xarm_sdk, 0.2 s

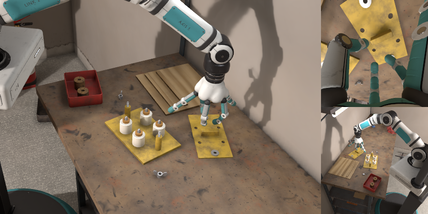R 713 107 87, -1 0 -100, 35 -94 0, 45, tips 0 -31 146, 108 -35 134, 18 25 146, -18 25 146, -113 -37 129. Base. Camera 583 -946 948, -2 78 -62, 100 7 7
arm.set_servo_cartesian([713.1, 107.3, 86.7, 180.0, 0.6, 20.6])
arm.set_gripper_position(243)
arm.move_thumb(0.0, -30.9, 146.4)
arm.move_index(107.9, -35.2, 133.6)
arm.move_middle(18.0, 24.7, 146.0)
arm.move_ring(-17.8, 24.7, 146.3)
arm.move_little(-112.8, -36.7, 129.1)
base.move(0.0, 0.0, 0.0)

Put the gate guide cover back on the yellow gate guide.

arm.set_servo_cartesian([731.7, 110.5, 67.7, 180.1, 0.0, 12.5])
arm.set_gripper_position(245)
arm.move_thumb(0.0, -31.0, 146.4)
arm.move_index(113.8, -37.3, 127.7)
arm.move_middle(18.2, 24.3, 146.1)
arm.move_ring(-17.9, 25.1, 146.4)
arm.move_little(-113.7, -37.1, 128.3)
base.move(-0.1, 0.1, 0.0)
